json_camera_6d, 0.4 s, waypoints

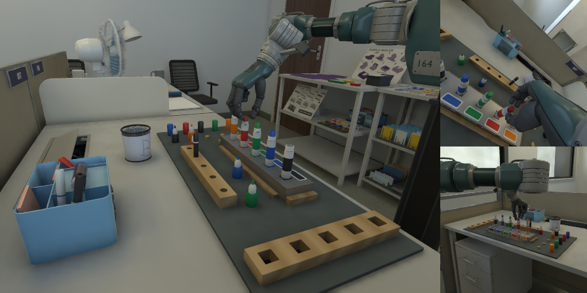R 73 -86 696, -3 93 36, -92 12 -38, 20, tips 16 32 124, 22 67 124, 4 67 123, -10 40 66, -21 39 59. Base. Camera 304, 3 -93 -36
{"arm": {"position": [0.073, -0.086, 0.696], "rotation": [0.396, 0.341, -0.853, -0.918, 0.118, -0.379], "gripper": 0.020, "thumb": [0.016, 0.032, 0.124], "index": [0.022, 0.067, 0.124], "middle": [0.004, 0.067, 0.123], "ring": [-0.010, 0.040, 0.066], "little": [-0.021, 0.039, 0.059]}, "base": [0.000, 0.000, 0.000]}

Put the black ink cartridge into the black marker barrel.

{"arm": {"position": [0.032, -0.100, 0.670], "rotation": [0.396, 0.341, -0.853, -0.918, 0.119, -0.379], "gripper": 0.029, "thumb": [0.016, 0.025, 0.124], "index": [0.024, 0.069, 0.125], "middle": [0.006, 0.070, 0.125], "ring": [-0.010, 0.040, 0.065], "little": [-0.021, 0.039, 0.059]}, "base": [0.000, 0.000, 0.000]}
